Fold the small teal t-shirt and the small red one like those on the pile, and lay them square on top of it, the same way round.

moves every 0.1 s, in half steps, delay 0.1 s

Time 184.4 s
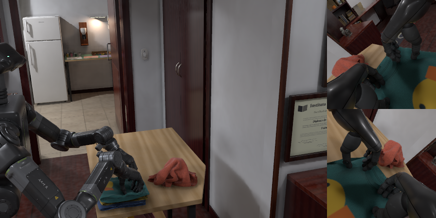C517 R459693577493599508573499568029t516524625i521569626m504568625r488569621l472571609e421663484 L452693604498599490403501523029t515475624i521431625m504431625r488431621l472429609e367666658

Ri499501500m500506502 Lt500497500i500499501m500499501r500504500l500504500
Lt501493499i500502500m500501500r500505500l500505500
Lt501490498i500504499m500503499
Rt498502499 Lt500493499r500503500l501503500
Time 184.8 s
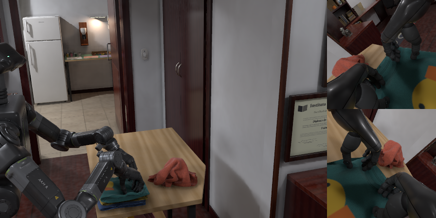C517 R459693577493599508573499568029t516525625i521569626m504568625r488569621l472571609e421663484 L452693605498599490403501523023t515471623i521433625m504433625r488435621l472433609e367666658

Lt500498500i500501500m500501500
Rm499506502 Lt500501501r500502500
Ll500501500
Ri501500500 Lt500501501m500500501r500502500l500501500
Lt500501500l500502500
R502498498 L500498502r500502500
R502488498 L500488502m500501500e507492507
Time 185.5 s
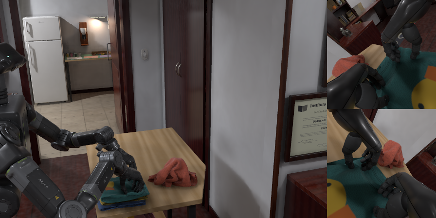C517 R460693577493599508573499568028t514526624i521569625m504569625r488569621l472571609e421663484 L453693605498599490403501523021t516470624i521434625m504435625r488438621l473437609e367666658

R502478498t500500501 L500478502
R502470500 L500472504
R504464497500502500500t501499500m500498499 L501466508500498500500t500501500
R507462489500504500500m501496499 L502460514500496500500
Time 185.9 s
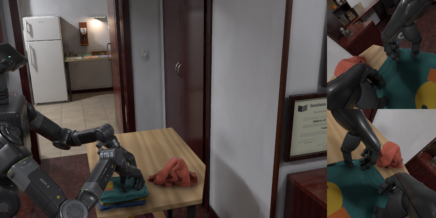C517 R460689577493599508573500568031t514526625i521569625m503574627r488569621l472571609e423661484 L453689605498599490403500522021t515471624i521434625m504436625r488439621l473437609e369664660

R512456481500508500500m501495499 L503454523500492500500t500505501i500497501m500496501r500491500l500491500
R519448474500514500500t500499500m500497499 L504448531500486500500
R526442467500518500500 L507444541500482500500m500496500
R531440463500518500500 L508442547500482500500t500501500l500498500
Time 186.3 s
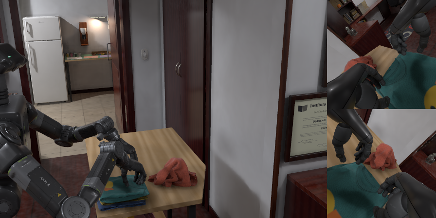C517 R464679573494599509578500562029t515525624i522569625m504569626r488569621l472571609e426658482 L454679611499599490401500515028t515475625i521432626m504432626r488432621l473429609e371660662

R531438461500518500500 L510438550500482500500
R531438461500518500500 L508438549500482500500
R522454470498514500500 L506454537500486500500
R510476485 L502476518
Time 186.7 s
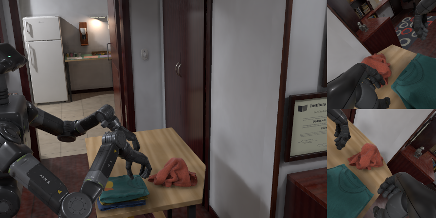C517 R471667565495599509586500551029t515525624i522569625m504569625r488569621l472571609e429652480 L456667621500599489400500502029t515475624i521431626m504431625r488431621l473428609e373655666

R500496496500502500500
hold
hold
L519512508504502500500t500498500i500503500m500503500r500503500l500503500
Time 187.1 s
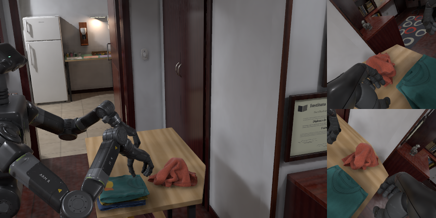C517 R472666564495599509587500550029t515525624i522569625m504569625r488569621l472571609e429652480 L456666622500599489400500500029t515475624i521431626m504431625r488431621l473428609e373654666

L540524517506504499500t500495499i500504499m500501500
L552530520506504499500t500498500i500502500m500501500r500501500l500502500
L550530520506504499500m500501500r500501500
L548532518508506499500
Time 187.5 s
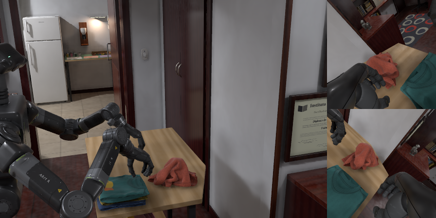C517 R472666564495599509587500550029t515525624i522569625m504569625r488569621l472571609e429652480 L465671626500600493400500503024t515472624i521434626m504432625r488433621l473431609e377654663

L542536515508506499500
L539542511506504499500
L535546510504504498500
L529550508504504498500
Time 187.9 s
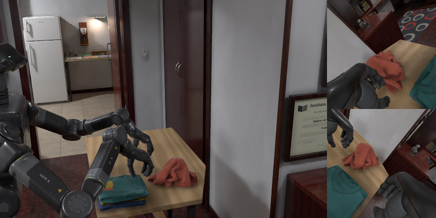C517 R472666564495599509587500550029t515525624i522569625m504569625r488569621l472571609e429652480 L474679629499600498400499507024t515473624i521434626m504434625r488434621l473431609e381654660

L526554505504504498500
L520558502
L514556504
L506534503
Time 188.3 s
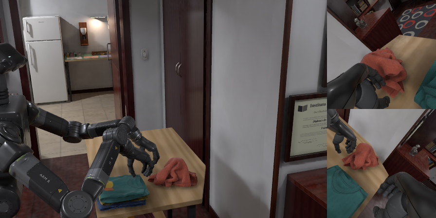C517 R472666564495599509587500550029t515525624i522569625m504569625r488569621l472571609e429652480 L479691631499600500400499509024t515473624i521434626m504434625r488434621l473431609e382656656

L500510500
hold
hold
hold
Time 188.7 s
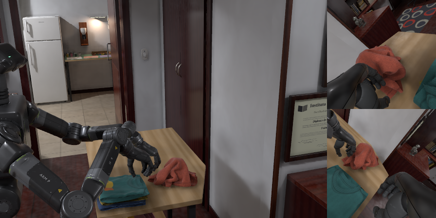C517 R472666564495599509587500550029t515525624i522569625m504569625r488569621l472571609e429652480 L480694631500600500400500509024t515473624i521434626m504434625r488434621l473431609e381657656

L498504500
L498510500
L498512500
L498510500
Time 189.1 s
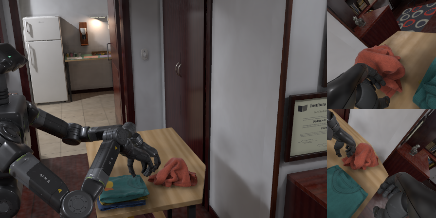C517 R472666564495599509587500550029t515525624i522569625m504569625r488569621l472571609e429652480 L480696631500600500400500509024t515473624i521434626m504434625r488434621l473431609e381657655

L498506500
hold
hold
L498502500
L498506500
